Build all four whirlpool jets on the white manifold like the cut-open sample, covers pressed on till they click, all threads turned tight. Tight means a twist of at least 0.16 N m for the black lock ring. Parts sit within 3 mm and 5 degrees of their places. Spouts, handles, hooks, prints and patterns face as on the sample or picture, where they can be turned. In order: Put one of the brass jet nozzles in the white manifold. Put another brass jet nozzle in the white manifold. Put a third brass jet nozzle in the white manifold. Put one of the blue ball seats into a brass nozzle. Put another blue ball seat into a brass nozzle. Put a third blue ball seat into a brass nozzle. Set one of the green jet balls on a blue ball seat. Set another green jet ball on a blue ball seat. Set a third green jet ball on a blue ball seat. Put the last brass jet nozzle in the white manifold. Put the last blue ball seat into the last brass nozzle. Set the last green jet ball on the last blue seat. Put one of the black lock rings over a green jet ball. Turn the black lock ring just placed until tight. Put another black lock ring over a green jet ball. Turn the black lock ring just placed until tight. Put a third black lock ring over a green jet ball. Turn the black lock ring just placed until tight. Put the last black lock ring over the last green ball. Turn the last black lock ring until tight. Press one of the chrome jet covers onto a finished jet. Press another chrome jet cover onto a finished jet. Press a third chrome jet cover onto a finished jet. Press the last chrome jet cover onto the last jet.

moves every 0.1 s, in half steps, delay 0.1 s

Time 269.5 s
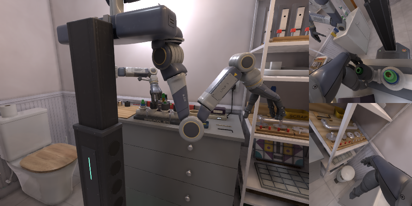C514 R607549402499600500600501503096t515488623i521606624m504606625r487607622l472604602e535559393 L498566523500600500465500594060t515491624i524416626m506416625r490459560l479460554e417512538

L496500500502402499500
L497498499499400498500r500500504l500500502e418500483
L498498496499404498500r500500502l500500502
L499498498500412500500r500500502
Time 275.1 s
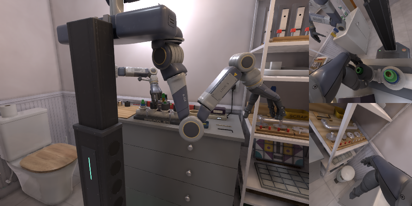C514 R607549402499600500600501503096t515488623i521606624m504606625r487607622l472604602e535559393 L498566523500600500465500594057t516489625i524417626m507418626r490459559l478459553e416511539

L496498500500402500500l500500503
L497498499500402500500r500501504l500499503e419496485
L498498496499408498500r500500502l500500502
L499498498499416498500r500500502
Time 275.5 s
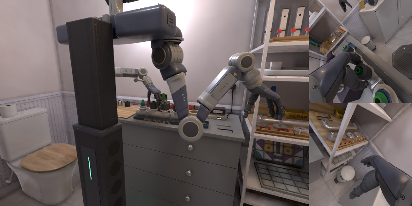C514 R606549402500600500600500503096t515488623i521606624m504606625r487607622l472604602e535558393 L497566523500600500411499546058t516490625i524417626m507417626r490460564l478459557e399510536

L499498498500422500500l501502502
L499500498500426500500t499500500e484496495
L498500496500428500500
L499500498500426500500
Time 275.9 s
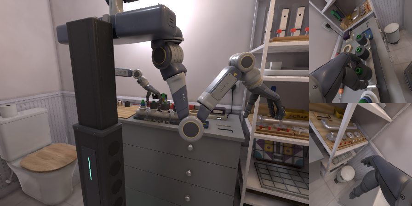C514 R606549402500600500600500503096t515488623i521606624m504606625r487607622l472604602e535558393 L497566523499600500400499498058t515490625i524417626m507417626r490460566l479461559e394508535

L500498500500422500500
L500498500500412500500
L499498503502398499500
L499498503502392499500e603558495
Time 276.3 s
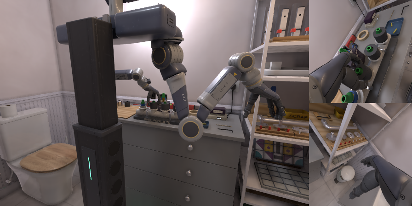C514 R606549402500600500600500503096t515488623i521606624m504606625r487607622l472604602e535558393 L497566523500600499428500431058t515490625i524417626m507417626r490460566l479461559e404523532

L500500500500392500500
L499500498501408502500
L496502497502430504500e580524484
L495502498501458502500
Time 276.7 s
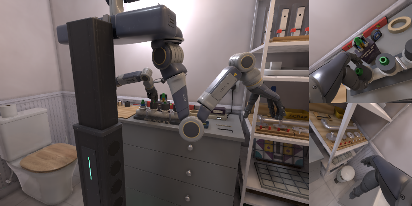C514 R607549402499600500600501503096t515488623i521606624m504606625r487607622l472604602e535558393 L498566523500600500488500401058t515490625i524417626m507417626r490460566l479461559e425531529

hold
hold
hold
L497498499498502501500t500498500i500502500m499503500
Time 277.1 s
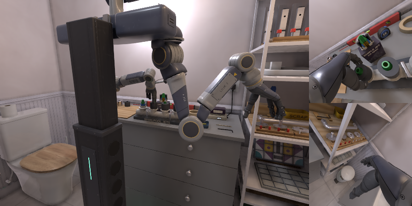C514 R606549402500600500600500503096t515488623i521606624m504606625r487607622l472604602e535558393 L497566523500600500495500400058t515490625i524417626m507417626r490460566l479461559e427532529

L500498500500504500500t500495500i500504500m499505500
L498500501500504500500i500504500m500505500
L497500499500504500500t500496500i500505500m500505500
L496498497500506500500t500501500i500505500m500505500
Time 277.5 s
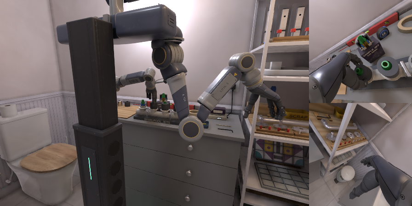C514 R606549402499600500600501503096t515488623i521606624m504606625r487607622l472604602e535558393 L498566523500600500492500400049t515486625i523421626m506422626r490460566l479461559e426532529

L497498499500514500500i500505500m500501500
L497500499500536500500i500506500
L496500497500560500500t500493499i500503499m500504498e437474516
L496498497500576500500t501485498i500506499m500507498r500500497l500499498
